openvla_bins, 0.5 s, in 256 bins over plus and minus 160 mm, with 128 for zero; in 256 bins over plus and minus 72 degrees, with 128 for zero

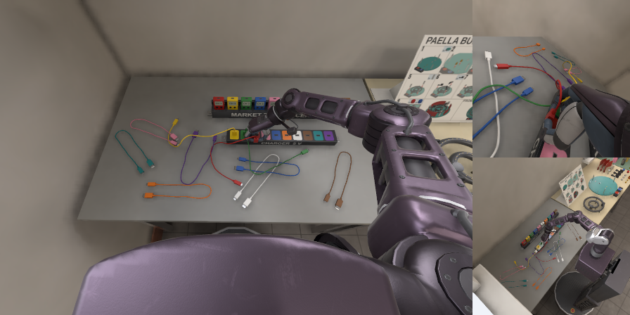R 70 -62 698, -5 55 83, -100 -4 -4, 6, tips 15 25 90, 16 50 92, 6 38 53, -8 36 47, -18 35 43. Base. Head 0 63. Camera 1431, 0 -45 -89

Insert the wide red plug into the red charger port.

128 123 129 143 128 128 0 128 128 128 128 128 128 128 128 128 128 128 128 128 128 128 128 128 128 128 128
